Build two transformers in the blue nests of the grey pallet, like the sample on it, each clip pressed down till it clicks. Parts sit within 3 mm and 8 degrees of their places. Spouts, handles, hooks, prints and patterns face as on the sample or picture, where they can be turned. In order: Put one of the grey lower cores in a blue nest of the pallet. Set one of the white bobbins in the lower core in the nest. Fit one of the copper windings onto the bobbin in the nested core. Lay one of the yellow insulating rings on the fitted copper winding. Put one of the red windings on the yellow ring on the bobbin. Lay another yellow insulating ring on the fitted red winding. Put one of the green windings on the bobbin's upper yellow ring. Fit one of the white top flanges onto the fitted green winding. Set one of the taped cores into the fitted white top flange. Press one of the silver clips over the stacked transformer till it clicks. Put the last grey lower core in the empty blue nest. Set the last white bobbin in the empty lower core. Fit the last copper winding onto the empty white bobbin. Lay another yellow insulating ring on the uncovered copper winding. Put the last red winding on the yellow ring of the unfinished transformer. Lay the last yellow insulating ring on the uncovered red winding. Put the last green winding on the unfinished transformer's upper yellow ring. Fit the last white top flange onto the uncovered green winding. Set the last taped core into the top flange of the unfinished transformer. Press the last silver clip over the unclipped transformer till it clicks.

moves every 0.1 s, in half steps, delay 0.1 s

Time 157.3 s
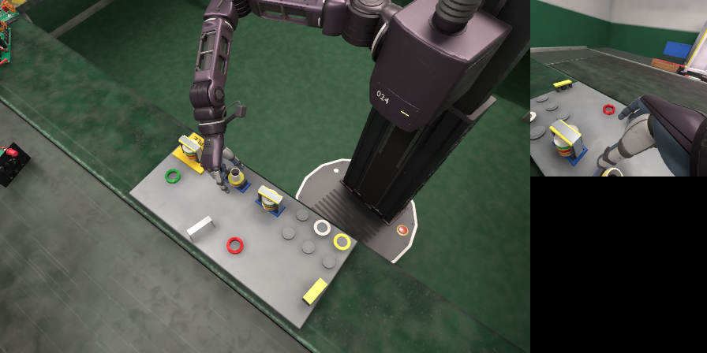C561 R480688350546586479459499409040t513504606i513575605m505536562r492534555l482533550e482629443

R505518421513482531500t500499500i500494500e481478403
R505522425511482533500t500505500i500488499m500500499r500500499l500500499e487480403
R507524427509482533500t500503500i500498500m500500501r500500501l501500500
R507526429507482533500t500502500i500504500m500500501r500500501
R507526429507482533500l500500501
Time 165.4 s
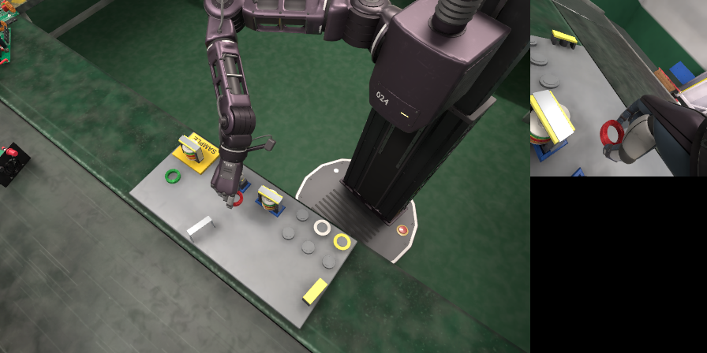C561 R480696346499600499467499405022t512516604i512564605m505537555r492533549l483533545e479628431

R499488572502514498500m500501499r499501499l500501499
R500504546502508500500
R502514520
R502514504
R500506500
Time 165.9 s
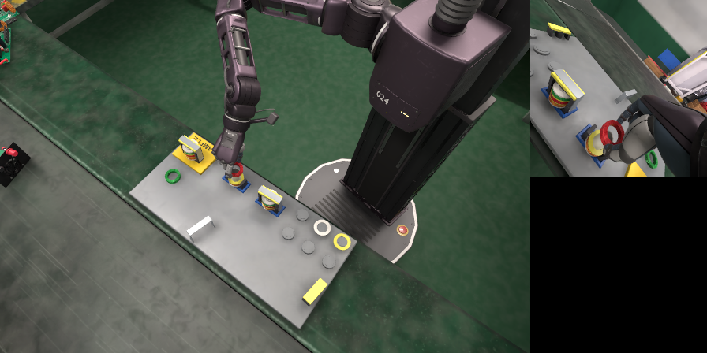C561 R480694362500600500457500410022t512516604i512564605m505538553r491534548l482534544e484628447

hold
hold
R502504500
R500508500500500498500
R500510500
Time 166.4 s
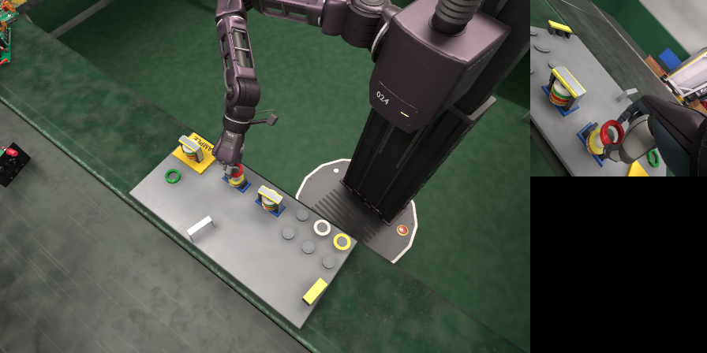C561 R480695362500600500457500410022t512516604i512564605m505538553r491534548l482534544e484628447

R502512500
R504518500
R502524500
R502524500
R502522500
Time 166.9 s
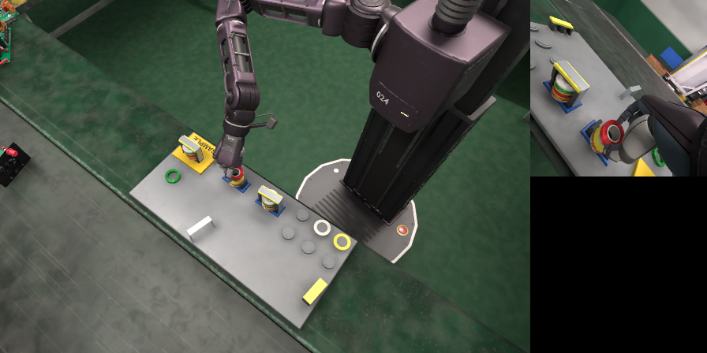C561 R479699362501600500457500410022t512516604i512564605m505538553r491534548l482534544e483630446

R502516498
R500512498
R500506498
hold
hold
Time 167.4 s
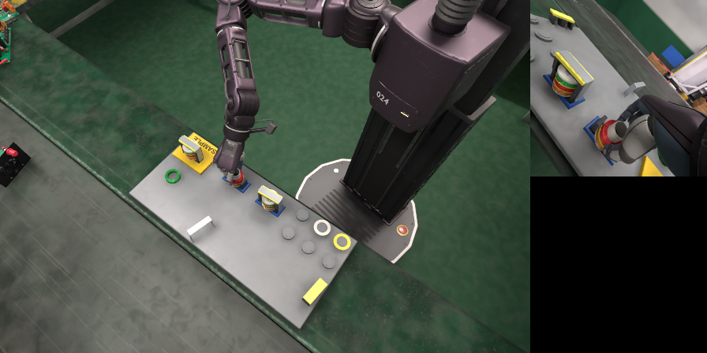C561 R479703362501600500457500410022t512516604i512564605m505538553r491534548l482534544e483632445

R502500500t501514497i502486497r500501499l500501499
R502502500t500505499i500495499r500501500l500501500
Rt500499500i500501500r500499500l500499500
R502498500t500497500i500503500r500499501l500499500
R504488500t500495500i500505500
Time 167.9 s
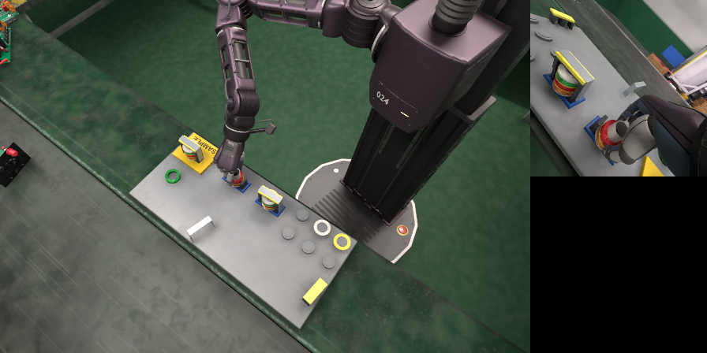C561 R479704362501600500457500410025t512514604i512565605m505538553r492534548l482534544e483632445

R506474497t500493500i500506500m500499504r500500503l500500502
R511460493t500495500i500503500m500500505
R519454486t500498500m500500505r500500505l500501504
R525454484m500500505r500501503l501499504e495478492
R527460483m500499504r500501503l501499503e493480489
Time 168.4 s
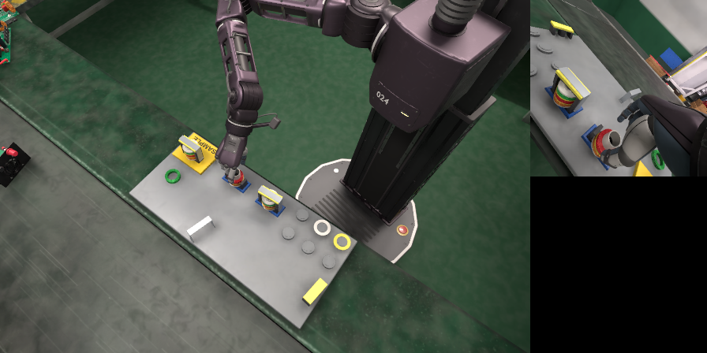C561 R482695361501600500457500410033t512508604i512570605m505537559r492534553l481534547e483630445

R521468486r500500502l501499502e497484490
R515478491
Rl500500501
R504498498
hold
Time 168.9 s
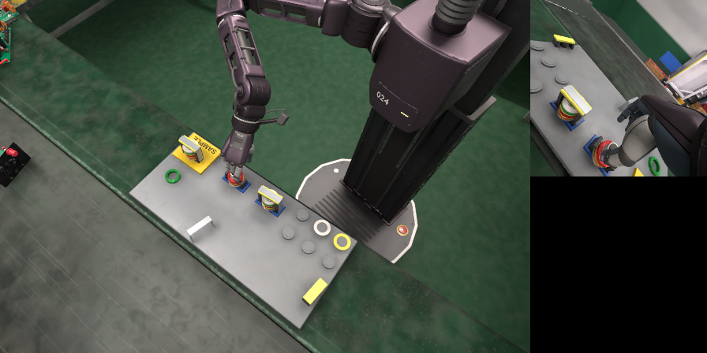C561 R486690358501600500457500410032t512508604i512570605m505536562r492534555l482533550e482626443

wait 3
Ri500501500
Rt500496501i500505501
Rt500489500i500512500
Rt501484499i501515499
Rt501485498i501513498
hold
Rt500496499
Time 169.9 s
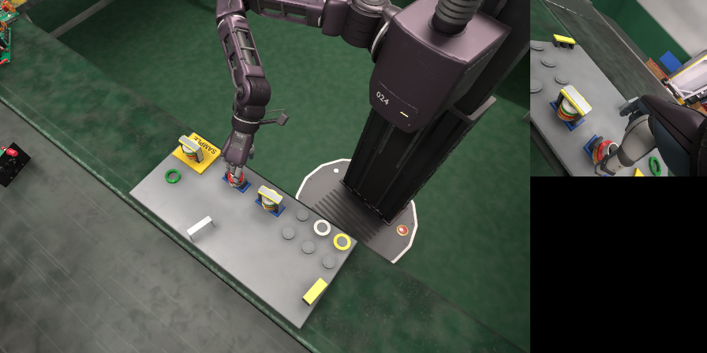C561 R486690358501600500457500410056t513493604i513587605m505536562r492534555l482533550e482627443

hold
hold
R510488495t500508500i499492500
R519478488t500514496i499489497
R540484474497498494500t500516489i500488492
R560496460495494488500t500512491i500490492
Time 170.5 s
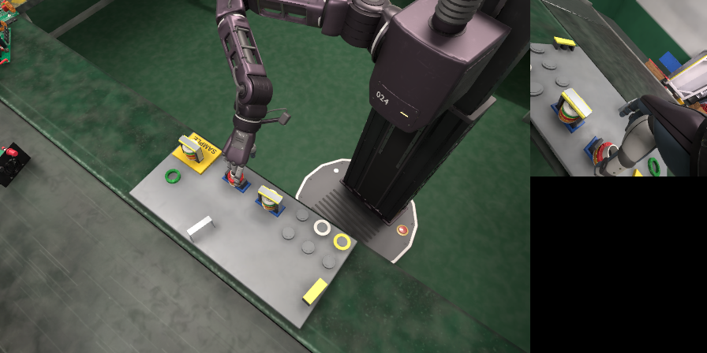C561 R487688357501600500457500410049t513497603i512581604m505536562r492534555l482533550e482626442

R577508448492488481500t500505500i501493499m500500499l500500499
R587516443490486477500t500501497i500496494m500500501l500500501e486514439
R591522441489484473500t500502498i500499499m500500501l501500500e490524433
R591524439491484473500t500507496i500495499m500500498r500500498l500501498e491532431
R593524439491484473500t500500497i500500497m500501500r500500501l501500500e495538428
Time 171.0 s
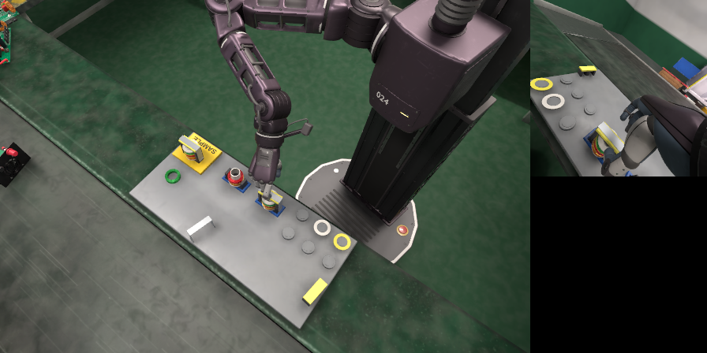C561 R507690344518598494466500406031t513509594i513569595m505536562r492534555l482533550e478629428

R593522439491484473500t500499501i500499498r500500501l500500501
R593524439491484473500t500496499i500502496
R591524439493484471500t500500499i500501500
R587526441493486473500t500506498i501496500m500499498r500500498l500500498
R581528446496486476500t500500498i500501499m500499500r499500500l501500500e521542430
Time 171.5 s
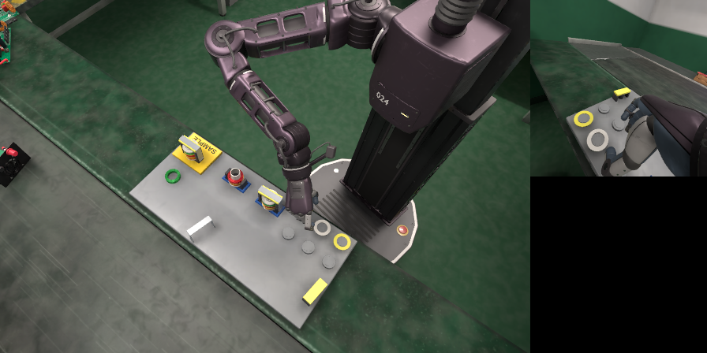C561 R531696328543590492480501402031t513509592i513569592m505537562r492534556l482533550e479640408

R568528455496492484500t500498499r500500501l500500501e523540442
R553528467497496492500m500500501r500500501l500500501
R530526481
R513522493
R504514498
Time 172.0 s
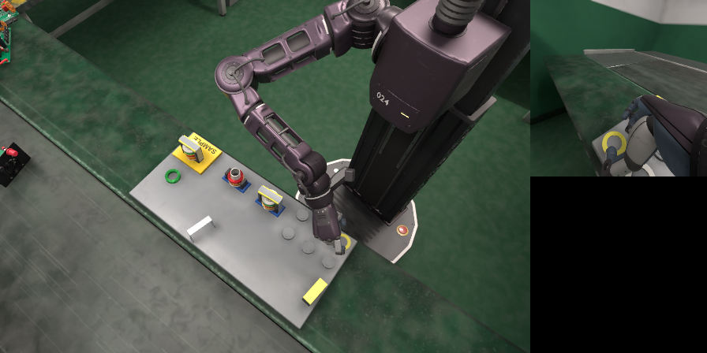C561 R547703318554584494488501401031t513509591i513570591m505536562r492534556l482533550e484650395

hold
hold
hold
R502512500
R502524502
R502528502
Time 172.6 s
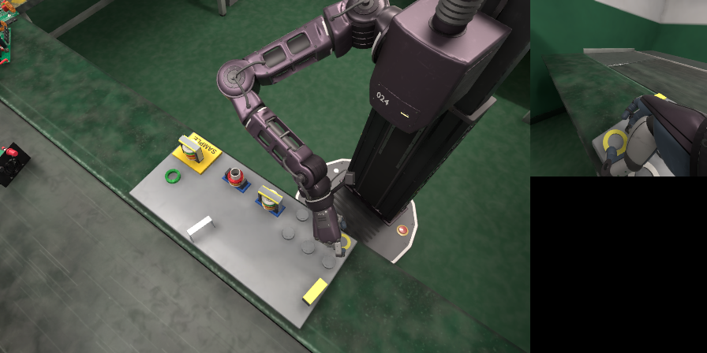C561 R547706318554584493487500401031t513509591i513570591m505536562r492534556l482533550e485653395

R502524500
R502516500
R502510500
R502504500500502500500
hold
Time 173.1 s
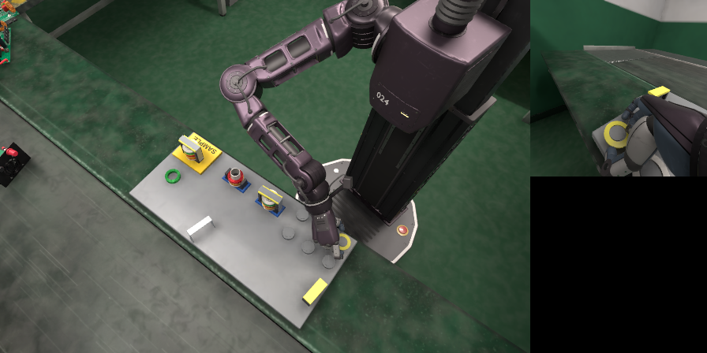C561 R547711318554584493487500401031t513509591i513570591m505536562r492534556l482533550e486656395

hold
hold
Rt500505500i500495500
hold
Ri500495500
Rt501504500i501495500
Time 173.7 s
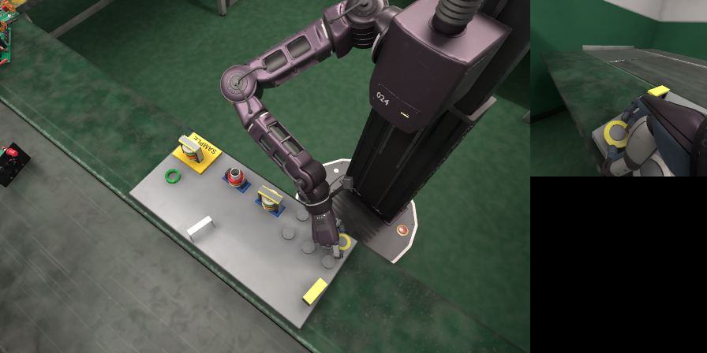C561 R547711318554584493487500401026t513513591i513566591m505536562r492534556l482533550e486657396

Ri501495500
Ri501495500
Rt500498500i500499500
Rt499501499i500497499m500500499r500500499l500500499
Rt499505498i500495498m500500497r500500497l501500498
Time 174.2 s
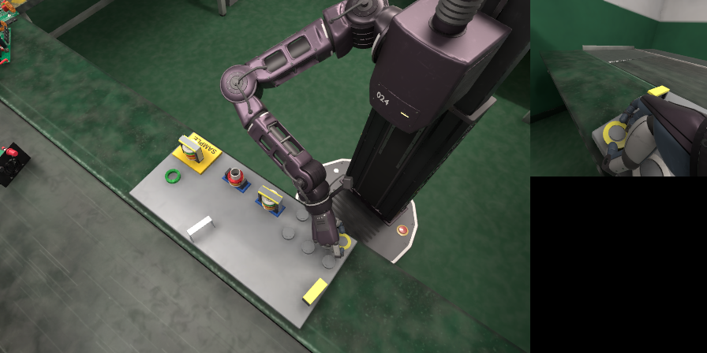C561 R547711318554584493487500401022t514515591i514561592m505536562r492534556l482533550e486657396

Rt500504499i500496499
Rt500505499i501494499m500500497l501500498
Rt500503499i500496499m500500497r500500498l500500498
Ri501496499r500500498l500500498
Rm500500498r500500498
Rr500501498l500501499
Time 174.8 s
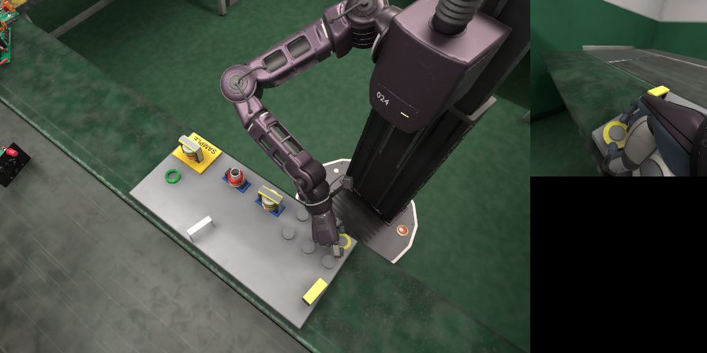C561 R547711318554584493487500401022t514515591i514562592m505536557r492534552l482533547e486657396

hold
hold
R502502498
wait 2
R502496500t500504499i500495499l500500499
R502486500i500494498m500501499r500501499
R502472500m500501498r500501498l500501498
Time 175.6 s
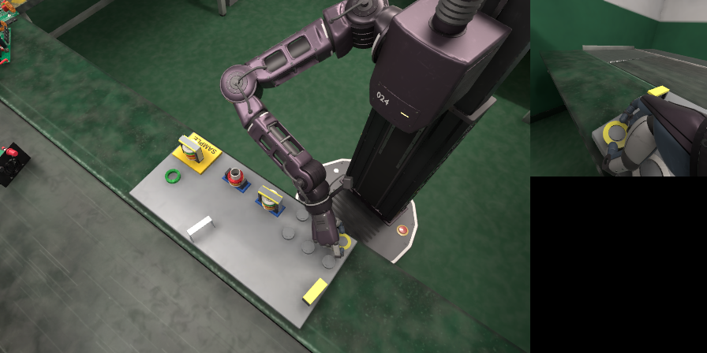C561 R547710318554584493487500401022t514515591i514562592m505537556r492534550l482534545e486657396

R500460500t500502499i501496499m500501499r500501499l500500499
R489446507502502502500
R472436519504506500500m500500501r500500501l501500501e476440520
R445444535506512499500
R424458549508514499500i500495499
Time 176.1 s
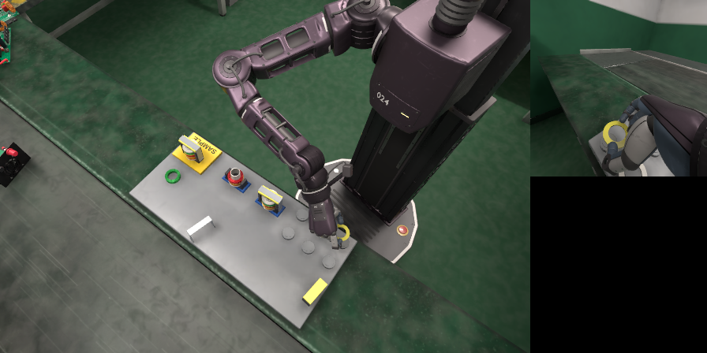C561 R543698321554584493483502401022t514515591i514562592m505538555r492535549l482534544e482648398

R411474559510514499500t499503499i500494498
R405484561510516499500t500504499m500500499r500500499l500500499
R403490561510516499500t500505498i501493497m500500498r500500498e492446587
R403492561510516499500t500506498i501492497
R403494561510516499500t500507498r500501498l500501499
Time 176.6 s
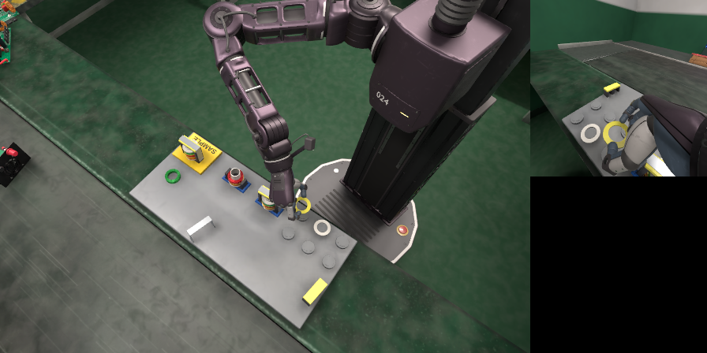C561 R519693336553584492470510405022t514515591i514561592m505538554r492535548l482534544e478634419

R405494561510516499500m500500499
R405494561510516499500t500504499i501494498
R405496561510516499500t500502499i501496499r500500501
R407500559510514499500m500500502l500499501
R415506554508512497500t499502499r500499502
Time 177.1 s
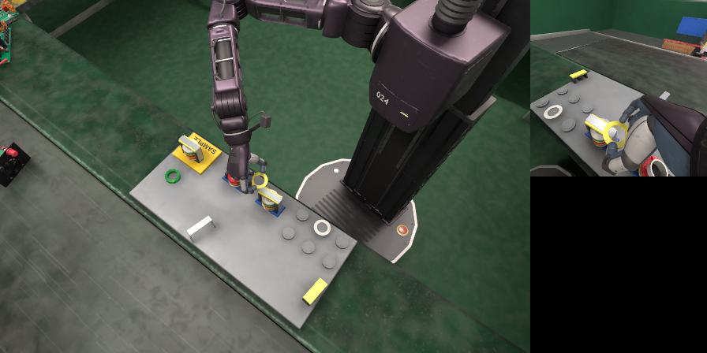C561 R493691353553584490456518412022t514515591i514561592m505538553r492536548l482535543e481628439

R434516542506508497500l500499502
R453526531t499503499
R477528514e500508500
R492524505500500502500i500495498e497500494
Rt500502499m500499501e497498494
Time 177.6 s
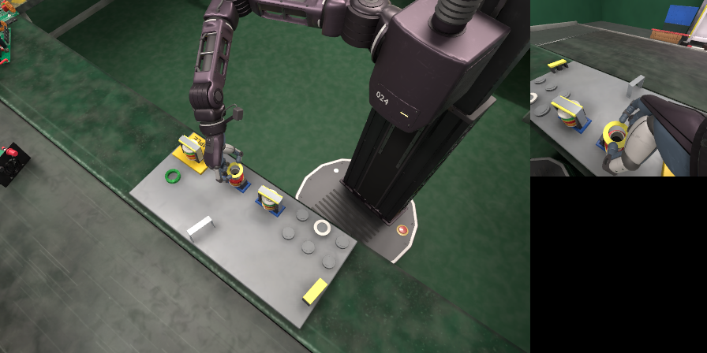C561 R480696361554583491452521415022t513515591i514562592m505538555r492535549l482534545e483630445

R502504498
hold
hold
R500504500500494498500
R500508498498488496500
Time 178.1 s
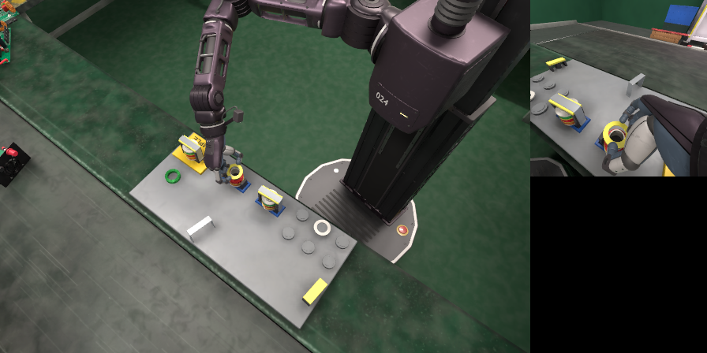C561 R480698361554584491453521414022t514515591i514561592m505537556r492535549l482534545e483630444

R500508498
R502506500498496500500
R504502502
R505502506
R505500506
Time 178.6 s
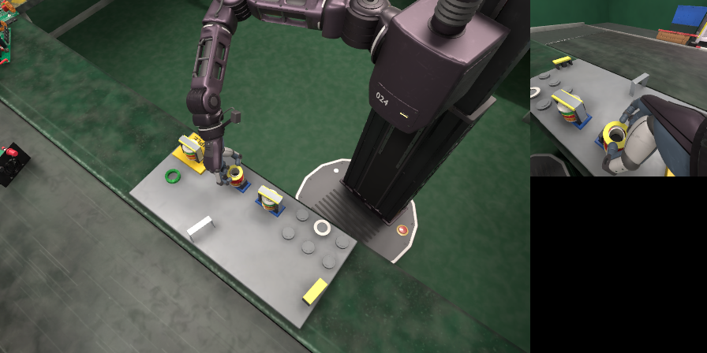C561 R480700361555583493458520412022t514515591i514561592m505537556r492535549l482534545e482632443

R504500504
R504502502494500503500
R502506502486500505500
R502508502481500508500
R502512500479500508500
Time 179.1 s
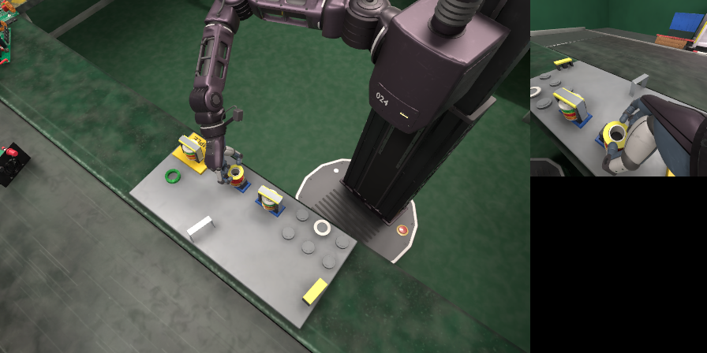C561 R480701362553584487457514411022t514515591i514561592m505537556r492535549l482534545e483633446

R502516498481500508500
R502520500485500507500
R500514500
R502506500496502500500
R502500498
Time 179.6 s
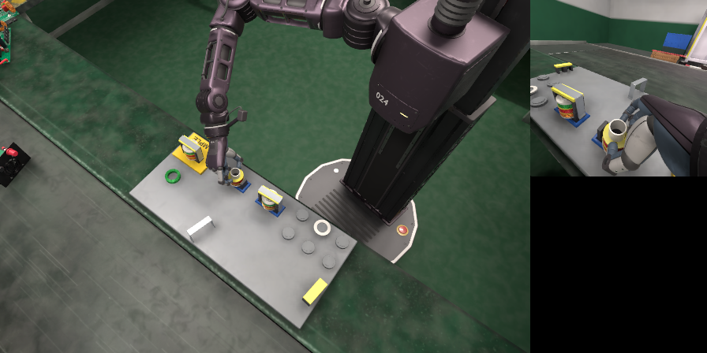C561 R480704362549584477457500410022t514515591i514561592m505537556r492535549l482534545e485637449

R502500500500500500500
hold
Ri501497499
Rt499501500i500499500
Rt500499500i500501500
R502500498t499496500i500503500
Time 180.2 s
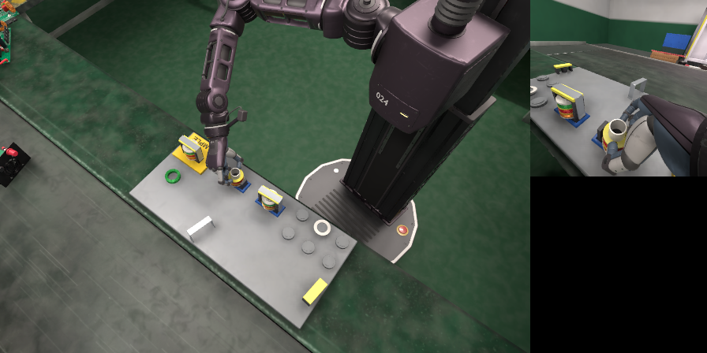C561 R480704362549584476457500410022t514515591i514562592m505537556r492535549l482534545e485638449

Rt499494500i499506500
R502488498t497493501i499507500m500500503r500499502l500499502
R500474500t499497500m500500504r500499504l501499502
R490458501m500500505l501499503
R480450502t501501499r500500504
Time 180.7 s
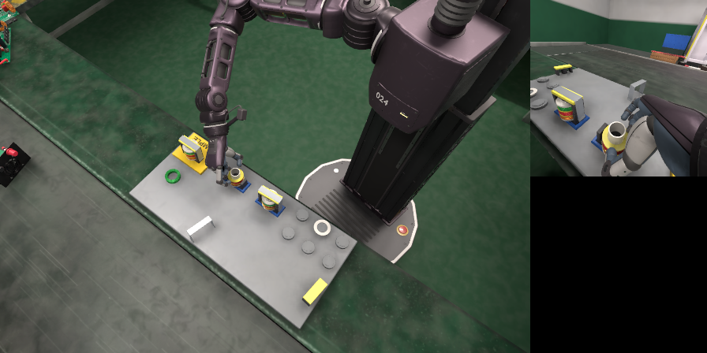C561 R479702362549584476457500410032t512508592i513569592m505536558r492534551l482533547e486637450

R474450502m500500502r500500502
R474456500r500500502l500500501
R480466500m500500501l500500501
R486478499l500500501
R494488501
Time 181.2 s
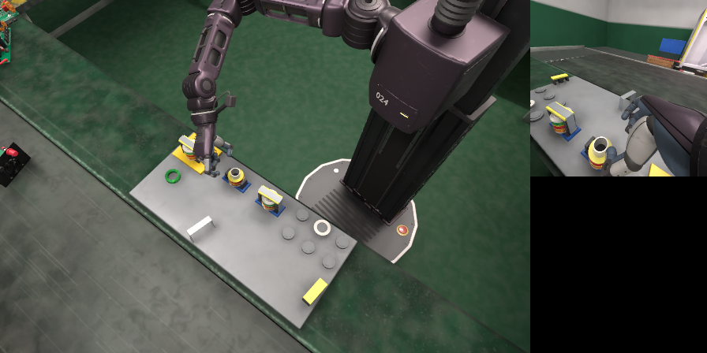C561 R473691362549584476457500410031t513509591i513569592m505536562r492534555l482533549e486633452

hold
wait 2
Rt500500501i500500502
Rt501497506i501505507m499501509
Rt501491511i502512512m499509527
Rt500484511i506517510m499533539
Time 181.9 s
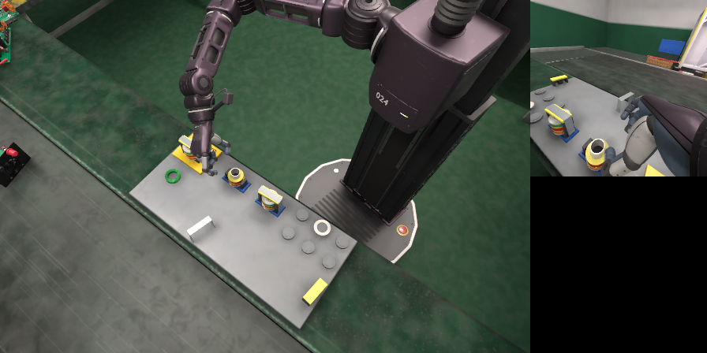C561 R472690363549584476457500410035t514508595i513573597m505536568r492534555l482533550e486633452

Rt500485506i506510505m501550531
Rm501540514
Rt499495500i502502500m501524502
hold
hold
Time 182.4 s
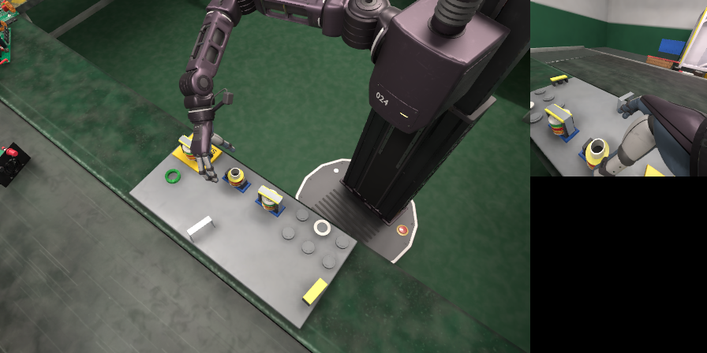C561 R472690363549584476457500410081t513490603i520588604m505587605r492534555l482533550e486633452

hold
hold
R498484498t500511501i500486501m500488500
R492470499500500502500
R470472501505502512500t500514501i500488500m500488500e498480498
R446484503512502523500t500502500i500501500m500499500
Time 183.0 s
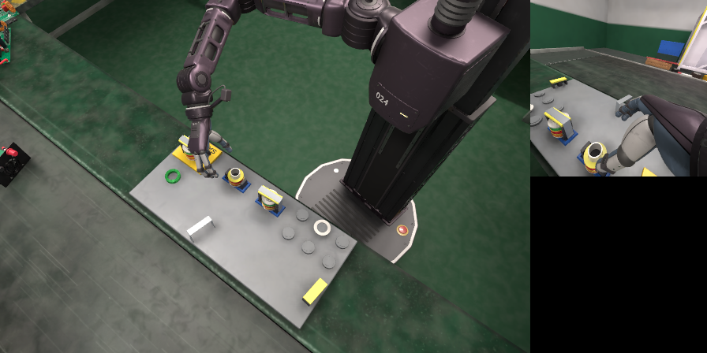C561 R471686363548585476457499410065t513499605i520576605m505578605r492534555l482533550e486632452

R426498503515502531500t500509500i500497500m500495500r500500499
R418512506517502533500t500502500i500499500m500499500r500499500
R416520506517502535500t500509500i500494500m500495500r500500499l500500499
R418526506517502535500t500501500i500497500r500500501l500500501
R424534503517502535500t500505500m500497500r499500500l501500500
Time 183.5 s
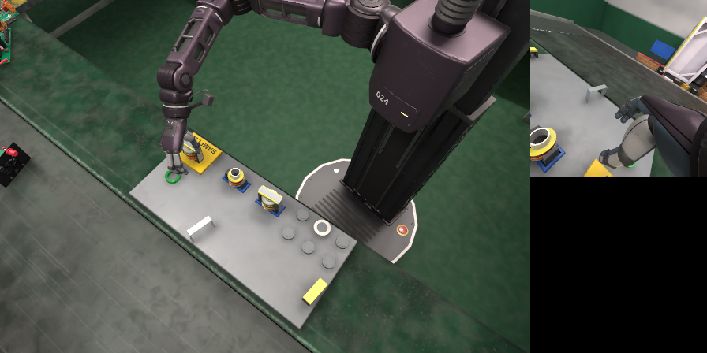C561 R450688365523597489455500411052t513508605i520572606m505573605r492534555l482533549e483629446

R432542502517502533500t500499500i500501500m500499500l500500501
R450550503515502527500i501500500
R472552501510502519500e494510476
R490544501e496508484
R498530500501500506500
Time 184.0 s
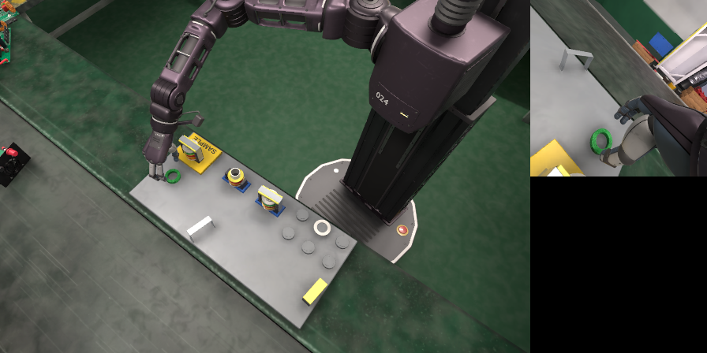C561 R436700366501600500454501411051t513508605i520571606m505572605r491534555l482533550e480631438

Ri499500500
R504504500t500499500
hold
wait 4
R502496500
hold
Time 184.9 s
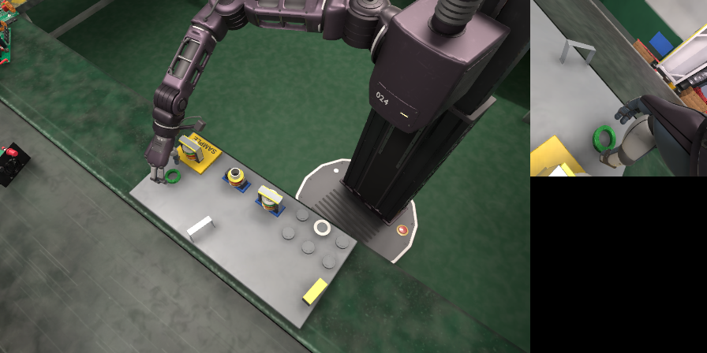C561 R436703366500600500454500411051t513508605i520571605m505572605r491534555l482533550e480632437

hold
hold
R504510500
R504522500
R504526500
R502522500
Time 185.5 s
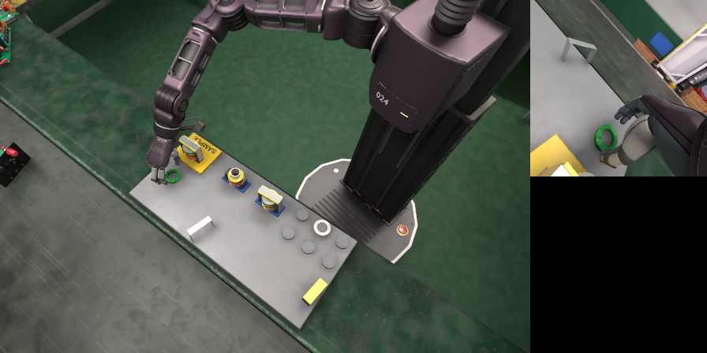C561 R436705366500600500454500411051t513508605i520571605m505572605r491534555l482533550e480633436

R502514498
R504508500
R504504500
R502500500500502500500
hold
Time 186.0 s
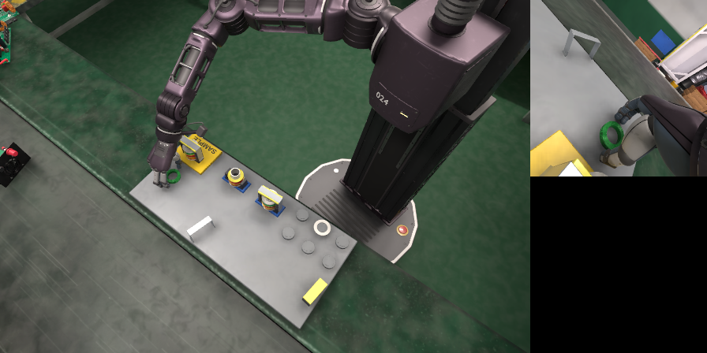C561 R436709366500600500454500411051t513508605i520571605m505572605r491534555l482533550e480635435

R502498500500500500500
hold
hold
Rt500505500i500495500m500494500
R502500500t500511500i500489500m500488500
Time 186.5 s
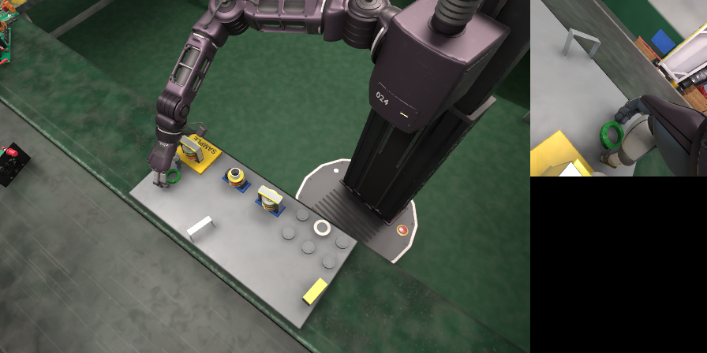C561 R436709366500600500453500411051t513508605i520571605m505572605r491534555l482533550e480635435

Rt500511500i500489500m500489500
Rt500504499i500498499m500498499l501500499
Rt501509498i500498499m500498498r500500498l501500498
R504496500t501516497i499495499m500495498
R504482500t501516497i499493499m500493498r500500497l501500498
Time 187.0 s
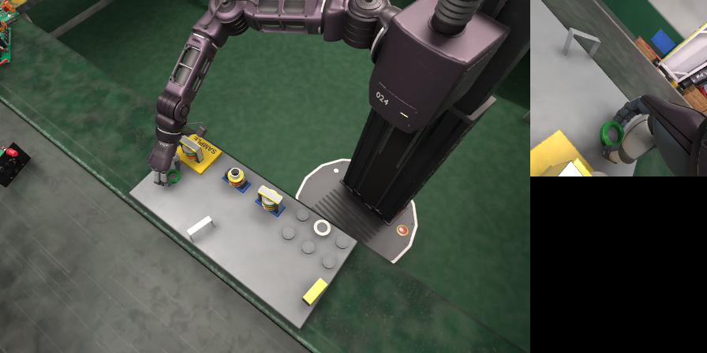C561 R436709366500600500453500412037t513514604i520564605m505564605r491534555l482533549e480635435

R504464500t501517496i499490498m500490498l501500498
R518444498i499489498r500500498
R536432497500498500500r500500498l500500498
R566434494r500500498l500500498
R592446491500498500500
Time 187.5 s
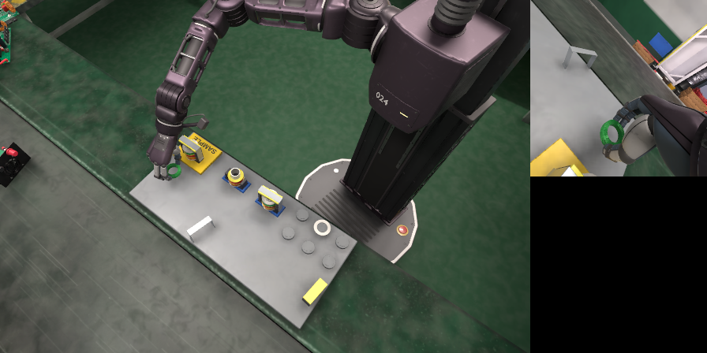C561 R439699366500600500454500411035t513516604i520563605m505563605r491533551l483533546e481630439

R610460492500498500500t501518496r500501498l500501498e516480539
R614472491e513484531
R615482489500496498500
R610492490r500501498l500501499
R592506491
